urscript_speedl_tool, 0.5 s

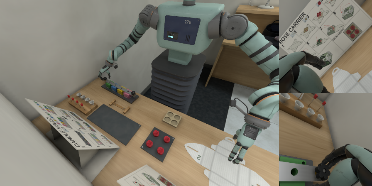R -296 597 842, 0 100 2, -96 1 -27, 44, tips 12 11 105, 18 68 105, 3 68 105. L 339 485 211, 0 100 0, 56 0 83, 81, tips 13 10 103, 18 -89 104, 3 -89 105. Base. Camera 1467, -2 67 74, 100 3 0

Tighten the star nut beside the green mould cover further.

speedl(in_tool([0.001, -0.001, 0.000, 0.01, -0.01, -1.64]), a=5) # right
rq_move(115) # right
set_thumb([0.000, 0.000, 0.000]) # right
set_index([0.000, 0.000, 0.000]) # right
set_middle([0.000, 0.000, 0.000]) # right
speedl(in_tool([0.001, 0.000, 0.000, 0.00, 0.00, 0.00]), a=5) # left
rq_move(0) # left
set_thumb([0.000, 0.000, 0.000]) # left
set_index([0.000, 0.000, 0.000]) # left
set_middle([0.000, 0.000, 0.000]) # left
set_base([0.000, 0.000, 0.000])
